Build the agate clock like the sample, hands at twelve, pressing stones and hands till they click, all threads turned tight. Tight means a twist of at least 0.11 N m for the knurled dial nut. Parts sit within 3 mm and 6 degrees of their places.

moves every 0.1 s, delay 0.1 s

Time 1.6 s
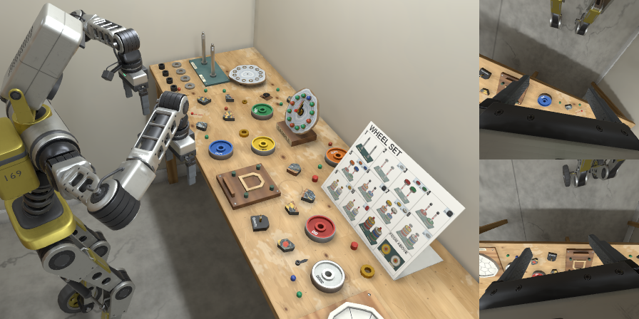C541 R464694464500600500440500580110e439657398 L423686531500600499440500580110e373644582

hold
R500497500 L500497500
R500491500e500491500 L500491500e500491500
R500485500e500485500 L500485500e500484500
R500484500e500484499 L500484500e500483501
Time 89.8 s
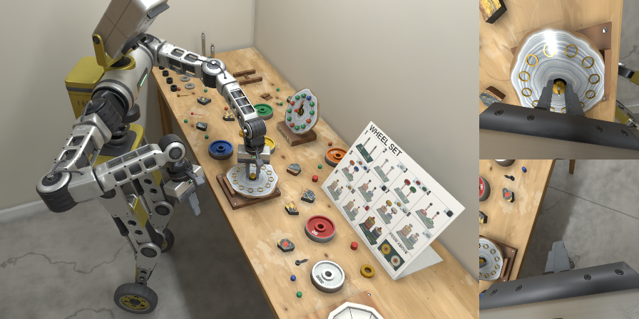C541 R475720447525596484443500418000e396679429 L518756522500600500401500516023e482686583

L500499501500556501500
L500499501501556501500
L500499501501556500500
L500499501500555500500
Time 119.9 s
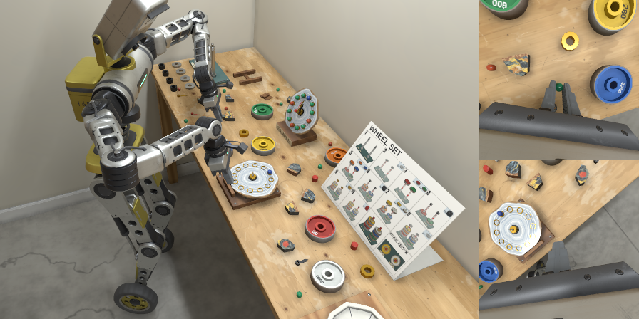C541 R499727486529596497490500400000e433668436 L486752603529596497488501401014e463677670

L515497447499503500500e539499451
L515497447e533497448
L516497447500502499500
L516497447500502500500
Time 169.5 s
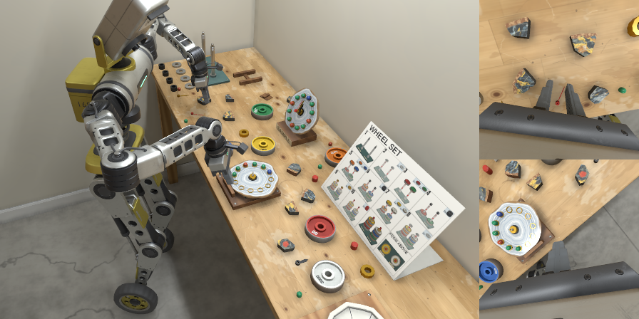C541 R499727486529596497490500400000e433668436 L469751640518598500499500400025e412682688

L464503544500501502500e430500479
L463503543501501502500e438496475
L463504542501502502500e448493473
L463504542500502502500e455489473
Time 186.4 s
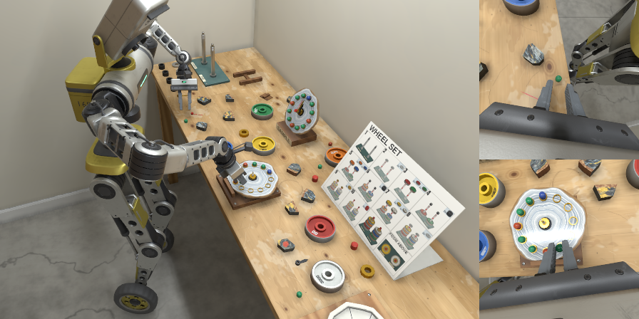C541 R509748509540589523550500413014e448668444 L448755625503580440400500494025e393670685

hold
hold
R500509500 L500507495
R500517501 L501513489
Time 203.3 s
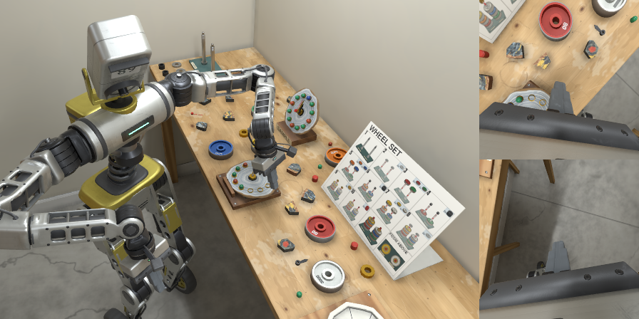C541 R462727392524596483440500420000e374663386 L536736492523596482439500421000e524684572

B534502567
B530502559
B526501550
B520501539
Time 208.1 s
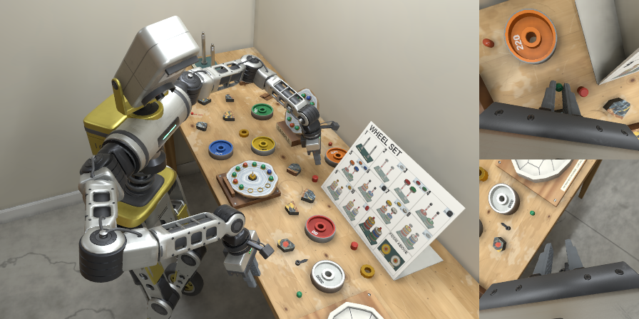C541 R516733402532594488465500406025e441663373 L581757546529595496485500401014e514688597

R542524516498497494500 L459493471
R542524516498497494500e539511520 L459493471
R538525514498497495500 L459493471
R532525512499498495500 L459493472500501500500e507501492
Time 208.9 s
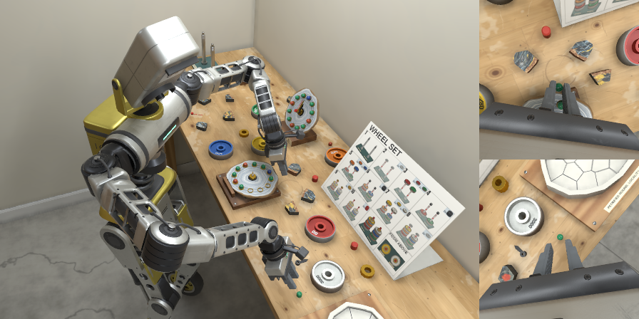C541 R545754414544589487472500404025e466674385 L545749521530595496485500401014e517688594

L473496481e512506485
L482497487e509504487
L490499494e505501493
hold
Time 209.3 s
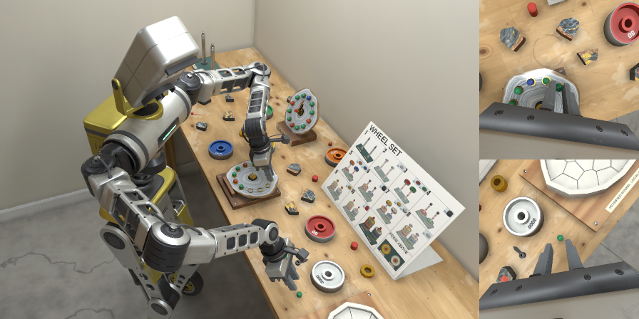C541 R545755413545588487472500404025e466674385 L533747513530595496485500401014e522690587

R500500500
hold
R501502500 L500502500
R504507499 L500510499
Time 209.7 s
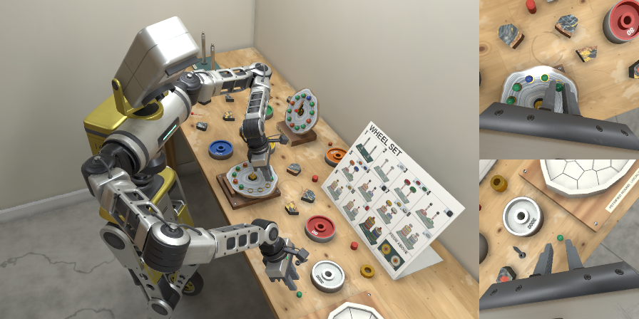C541 R545755413545588487472500404025e466674385 L532747512529595496485500401014e522690586

R507514498 L500518499
R509519497 L501519499
R509520497 L500516500
R508517497 L500509500
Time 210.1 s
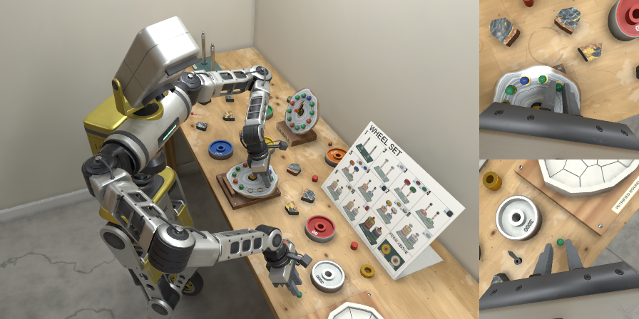C541 R548761412545589487472500404025e468678386 L532754512529596496485500401014e522693586

R506513498 L500503500500501500510
R504507499 L500502500500501500507
L500501500500500500500
hold
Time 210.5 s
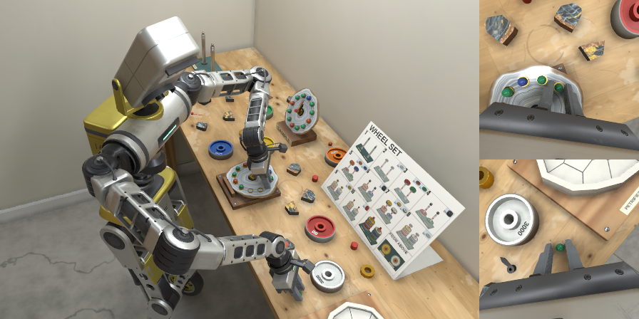C541 R550766412545589487472500404025e470682388 L532756512529596496484500401021e522694586

R500500500500500500475 L500498500
L501492500
L501487500
L502490499
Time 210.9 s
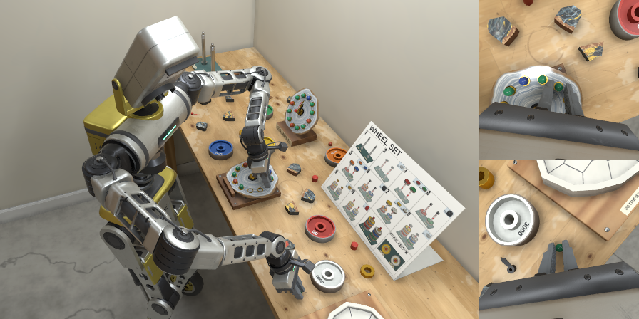C541 R550766412545589487472500404014e470682388 L532753512529595496484500401021e522693586

L504496499500500500479
L504500500
L502501500
L500505500
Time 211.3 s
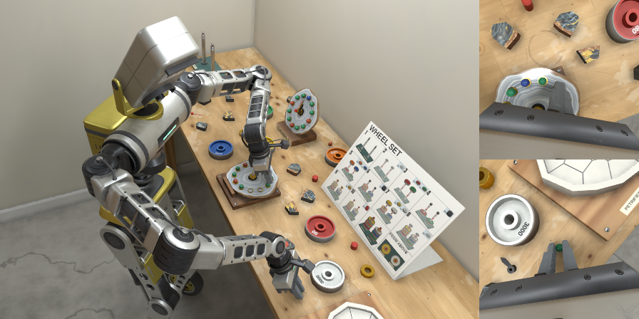C541 R550766412545589487472500404014e470682388 L533752512529595496484500401000e522692586

L500507500
L500508500
L500511500500500501500
hold
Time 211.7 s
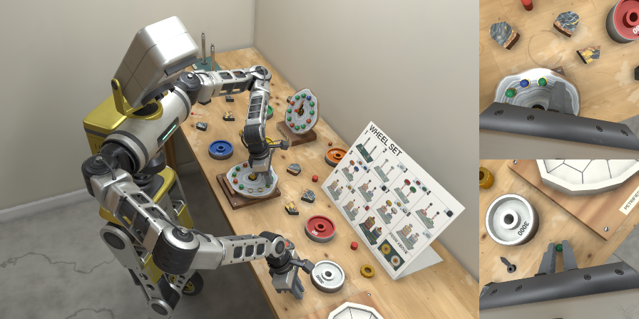C541 R550765412545589487472500404014e471682388 L533753512530595495484500401000e522693586

L500510500
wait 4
R502500499
hold
hold
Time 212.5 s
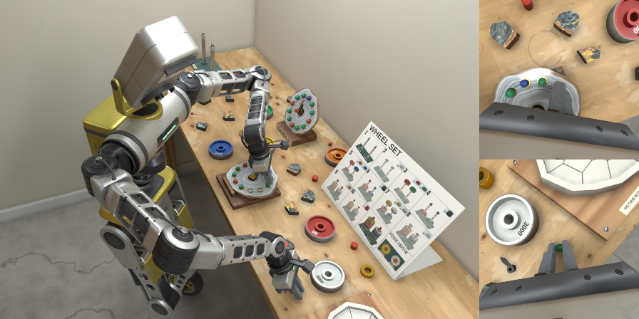C541 R550765411545588487472500404014e471682388 L533753512530595495484500401000e522693586

hold
R495490502 L501497501
R489479506500499500500 L503485503500498501525
R484474518500495500500e492480493 L513480512501492498500
R481478533500490500500e496482497 L522486522502486497500
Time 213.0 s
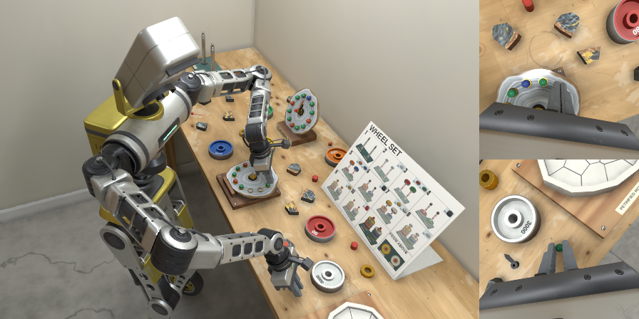C541 R548761413545588487472500404014e469679386 L534750512529596496485500401015e522692586

R481487545500487501500e502490502 L529496528502482496500
R482494552500484501500e507495507 L531502530503481496500
R483496555500483500500e511496510 L531505531503481496500e494497509
R483496555500483500500e512496512 L531505531503481496500
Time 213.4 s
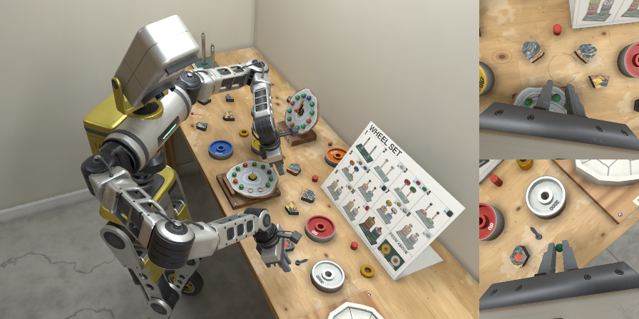C541 R541754430546589495490500400014e469674387 L545747523534594507509504400025e519689591

R483494555501483500500e514496515 L531504530503481495500
R482496555501483500500 L530505530503481495500
R482495554500483500500 L530505530503481496500
R482496554500483500500 L530505531503481496500
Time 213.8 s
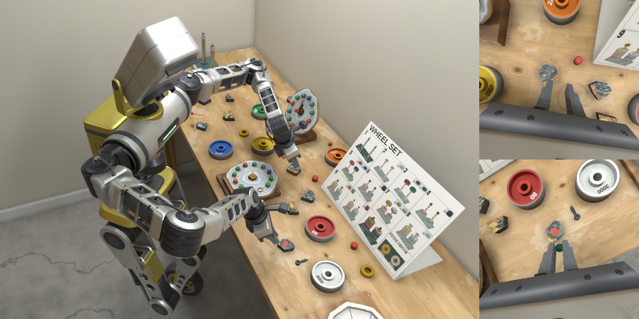C541 R534753451546588506512500401014e475673393 L556749534536592519533506406025e518689593

R482496555500483500500e518498525 L530504530503481495500
R482496555500483500500e519497530 L530504530503481495500
R481495554500483500500e517497529 L530505530502481496500
R482495553500483500500e516499532 L529505530502482496500
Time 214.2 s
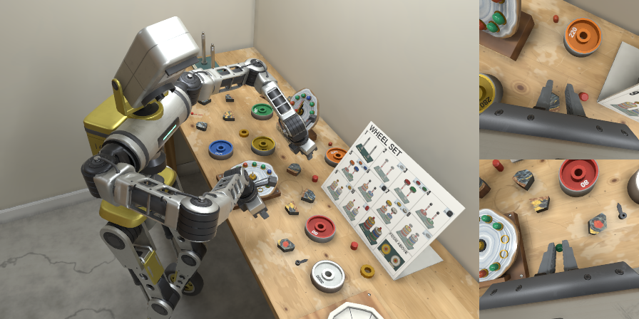C541 R526751477543588518539500408014e483672404 L571751549533588534562507422025e518689592

R482495552501484500500e514500531 L529505529503482496500
R484496548501485500500e512500531 L529504529503481495500
R487497537500488500500 L529504529503481495500
R491498525500492500500 L528504529503481495500
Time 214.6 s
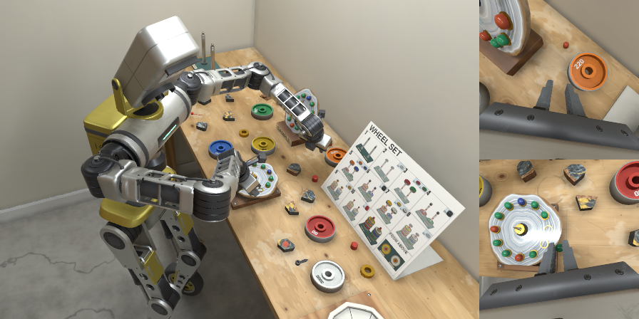C541 R518749499537588528560500420014e489672418 L584753561527585546581505442025e521691588

R495498513500496500500 L527505528503482496500
L526504526503484496500
R501500500 L520503520502487497500
L514501514501491497500
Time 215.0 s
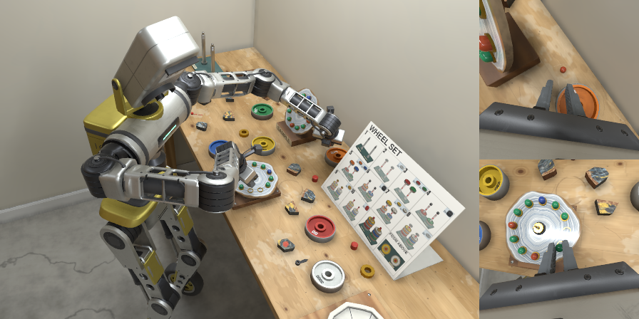C541 R516748506535588530566500425014e491672423 L596755574518581555594502466025e526693579

L507500507
L502500502501499499500
hold
L500500500500500500500
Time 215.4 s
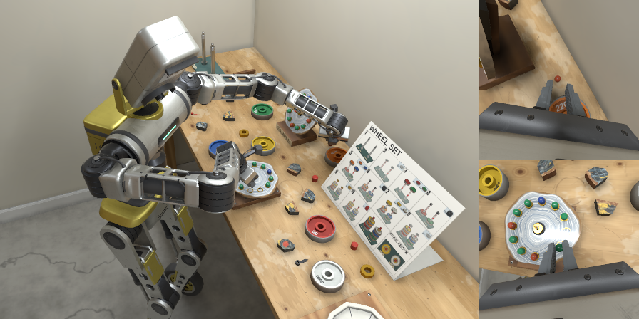C541 R516748506535588530566500425014e491672423 L599756577516580558597500474025e527694576

R500501500 L500501501
R501508501 L501506505
R503515502 L501513509
R502517502 L502517511
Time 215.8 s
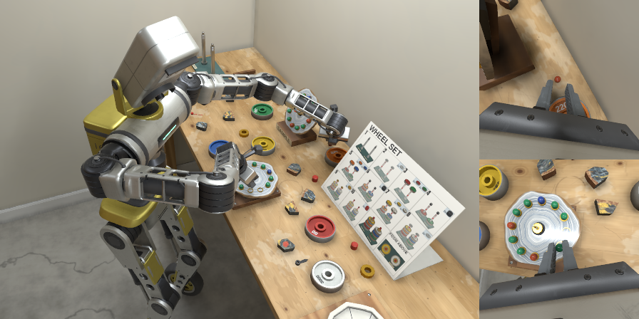C541 R516749506535589530566500425014e491673423 L599757578515580558597500474025e527695575

R500514501 L503518512
R500508500 L502515511
R500503500500499500510 L502511508
R500501500500499500507 L501506505
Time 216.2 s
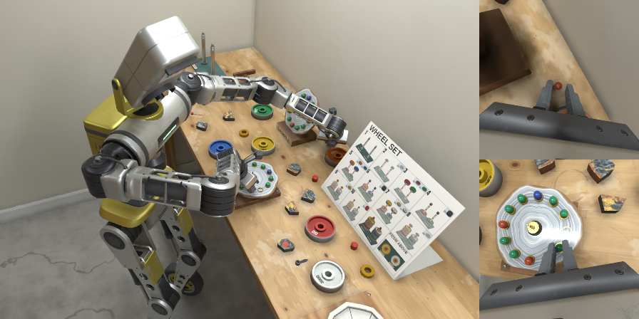C541 R517755507535588531566500425014e491677424 L600764583515580558597500474025e527697574

hold
R500500499 L500500500
R500499499 L500500500500500500475
R500493500
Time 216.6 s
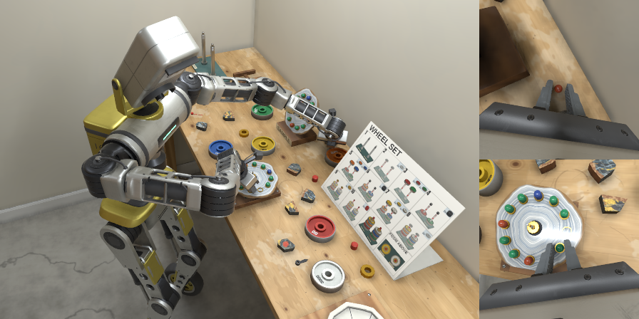C541 R517755507535588531567500425021e491677424 L601765584515580558597500474025e527698574

R501487500
R502490501
R502496503500501500479
hold
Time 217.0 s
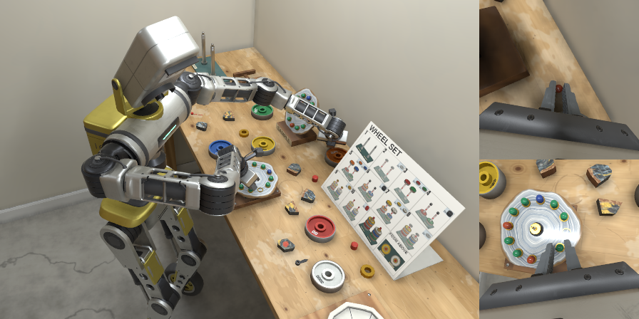C541 R517751506535588531567500425021e491675423 L601765584515580558597500474014e527698574

R501501501
R501505500
R500508500
R499508500
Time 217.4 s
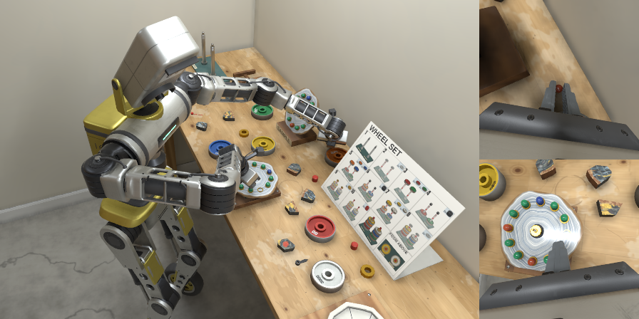C541 R518752507535588531566500425000e491676424 L601765584515580558597500474014e527698574

R499511499
Re501504503
hold
hold
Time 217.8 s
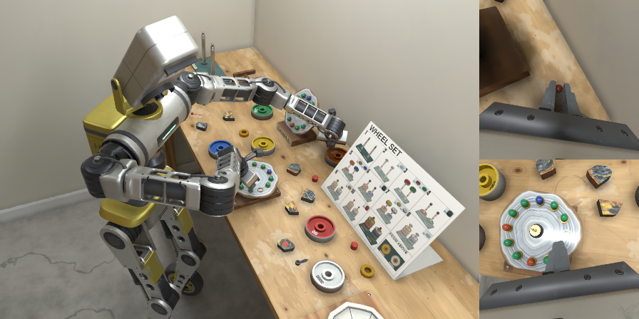C541 R517752507536588531566499425000e491676424 L600765584516580558597500474014e527698574

hold
hold
L501500500
L502500499
hold
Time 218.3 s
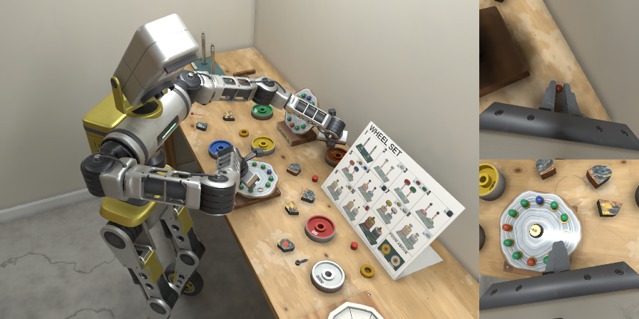C541 R517752507536588531566499425000e491676424 L600765584516580558597500474014e527698573

hold
hold
R500498500 L499490493
R501488497499499502526 L496480484
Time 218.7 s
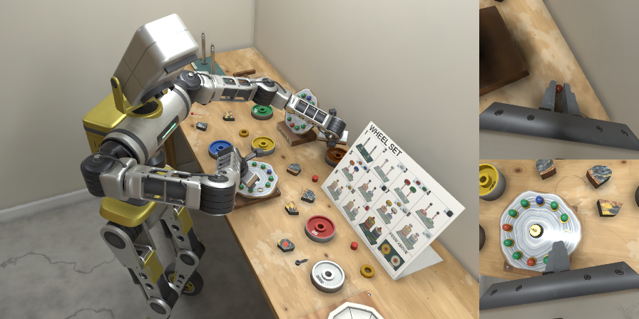C541 R517752507536588531566499425000e491676424 L601765584516580558597500474014e527698573

R507481485 L488475475500503500500
R512485469500499500500 L479477470500507500500
R517494459500498500500 L470483466500511500500
R520503454500497500500e485495465 L464491464500514501500
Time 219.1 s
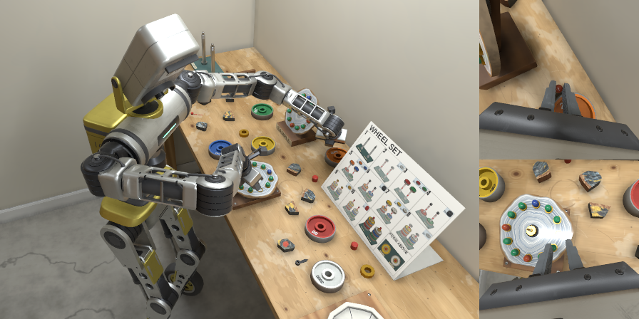C541 R520747501535588531567500426026e489671418 L596756574519580557595499469014e526693579

R521507452e484496467 L460494463500515501500
R521508452500498500500 L460495462500515501500
R521508453500498500500 L460495462500516501500
R520508453500498500500 L460495462500516501500
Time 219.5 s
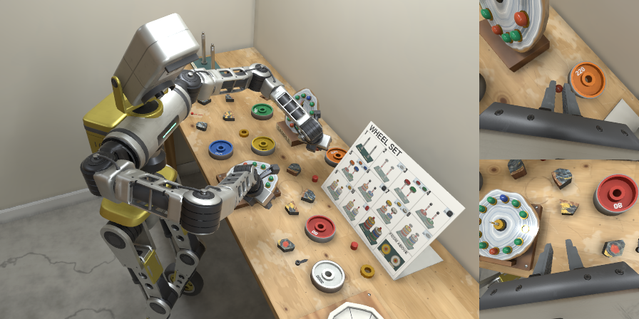C541 R529749481534588532569500428026e482670404 L580752559531580552586500450014e521691587

R520507452500497500500 L460494461500515501500
R521507452500497500500 L460495461500515501500
R521507452 L460495461500516500500
R520507453499498500500 L460495461500516500500e508504488
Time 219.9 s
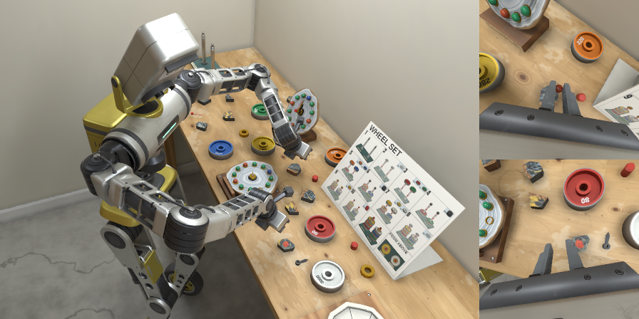C541 R537752460532588534572500430026e475673393 L563749543541580544573500431014e521692587

R519507455499497500500 L460494461500516501500e513499481
R517507459500497500500 L460493461500516501500e517492474
R514505468 L460493461500515500500e520488467
R510503478500499499500 L460494461500515500500e522483460
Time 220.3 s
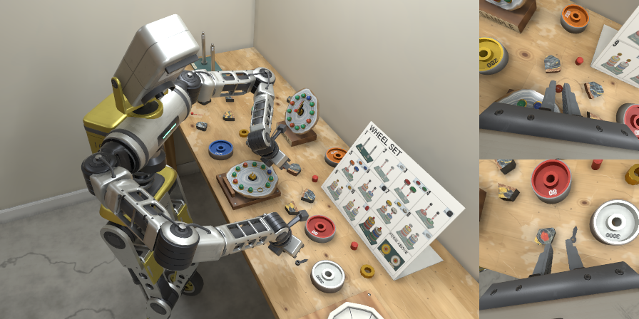C541 R545755441531589535574501433026e470679388 L546746526550580532554500416014e526692579

R505502489 L462496462500515501500e520481452
L465499466500514501500e516481450
L475507477500509501500e510487461
L487513488500505501500e504498478
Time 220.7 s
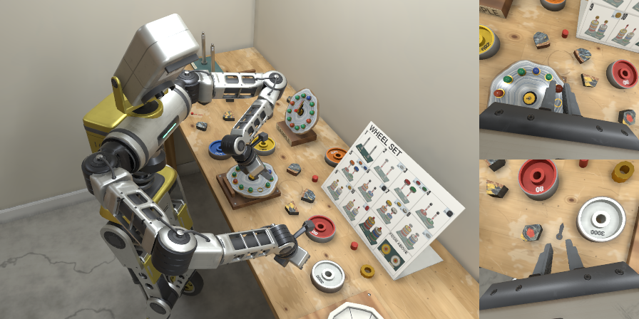C541 R548755435531588535575500433026e469681387 L529744510556580521534500406014e534684560

L495510495e501503491
hold
hold
hold
